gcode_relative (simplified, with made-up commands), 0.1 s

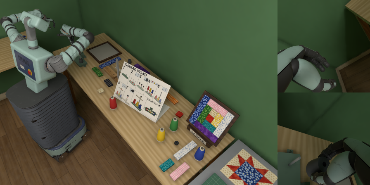R 479 119 169, 0 0 -100, 82 57 0, 29, tips 13 18 105, 19 59 105, 6 59 105. L 545 499 155, 0 1 -100, -100 1 0, 27, tips 13 -20 105, 20 -59 106, 5 -59 105. Base. Camera -526 -1392 1287, 55 41 -72, 60 -80 1

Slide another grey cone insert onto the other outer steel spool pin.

T1 G91 G1 X1.2 Y1.1 Z-0.9 A0.0 B0.0 C0.0 S13.8
T2 G91 G1 X1.2 Y1.0 Z-1.4 A0.0 B0.0 C0.0 S26.6
